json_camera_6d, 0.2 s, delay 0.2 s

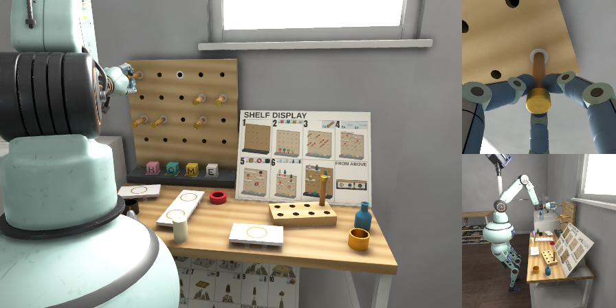R -339 -254 1103, 17 -35 92, -60 -78 -18, 9, tips 0 -13 146, 11 6 146, -10 6 146. Base. Camera 502, -2 -94 -33
{"arm": {"position": [-0.339, -0.254, 1.103], "rotation": [-0.778, 0.525, 0.346, -0.604, -0.776, -0.182], "gripper": 0.009, "thumb": [0.000, -0.013, 0.146], "index": [0.011, 0.006, 0.146], "middle": [-0.010, 0.006, 0.146]}, "base": [0.000, 0.000, 0.000]}

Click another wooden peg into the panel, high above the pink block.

{"arm": {"position": [-0.337, -0.259, 1.114], "rotation": [-0.778, 0.525, 0.346, -0.604, -0.776, -0.182], "gripper": 0.021, "thumb": [0.001, 0.012, 0.130], "index": [-0.018, -0.013, 0.121], "middle": [0.018, -0.013, 0.122]}, "base": [0.000, 0.000, 0.000]}
